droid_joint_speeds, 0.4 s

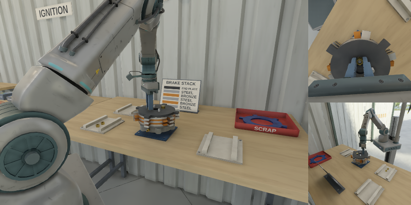R joints -11 43 39 87 -30 60 -107, 520 340 132, 1 0 -100, 26 96 0, 16. Torso joints 511. Base. Camera 90 -324 370, 55 79 -27, 82 -57 -2

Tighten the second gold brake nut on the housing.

[-0.08, -0.04, -0.13, 0.00, 0.10, -0.03, 0.47, 1.00, 0.000, 0.000, 0.000, 0.000]
